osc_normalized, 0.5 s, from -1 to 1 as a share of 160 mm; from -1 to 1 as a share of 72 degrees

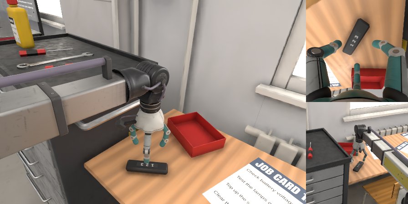R 492 -520 87, 0 0 -100, 99 -13 0, 84, tips 0 -50 147, 43 25 147, -43 25 147. Camera 14 -492 533, 86 -6 -50, -5 -100 4

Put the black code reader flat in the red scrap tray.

[0.000, 0.000, -0.205, 0.000, 0.000, 0.000, -0.21, 0.000, 0.000, 0.000, 0.000, 0.000, 0.000, 0.000, 0.000, 0.000]
